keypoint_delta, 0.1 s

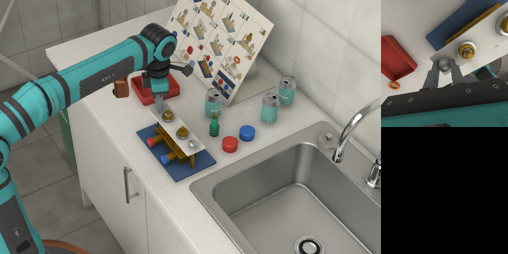R -74 1227 1326, 0 100 0, 17 0 -99, 25. Camera 1335, 1 71 71, 100 -2 0

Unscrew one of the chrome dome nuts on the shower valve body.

R502500500497500473503500527
